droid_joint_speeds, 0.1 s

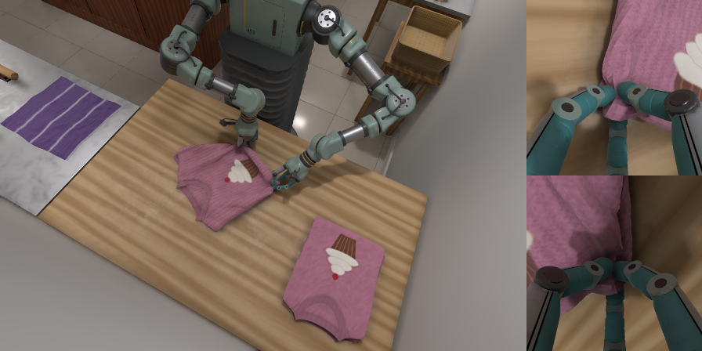R joints 86 -4 -109 98 -131 92 77, 399 89 36, 13 -6 -99, -99 -3 -12, 4, tips 0 -10 146, 2 4 147, -13 8 145. L joints 56 70 -85 112 -134 29 -18, 506 292 35, 57 -42 -71, 19 -77 61, 5, tips 0 12 146, 3 -4 147, -15 -4 145. Torso joints 374. Base. Camera 963 391 1003, -43 -15 -89, -45 89 7

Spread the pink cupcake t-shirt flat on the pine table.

[0.00, 0.00, 0.00, 0.00, 0.00, 0.00, 0.00, 0.84, 0.000, 0.000, 0.000, 0.000, 0.000, 0.000, 0.000, 0.000, 0.000, -0.01, 0.00, 0.00, -0.01, 0.00, -0.01, 0.00, 0.86, 0.000, 0.000, 0.000, 0.000, 0.000, 0.000, 0.000, 0.000, 0.000, 0.000, 0.000, 0.000, 0.00]
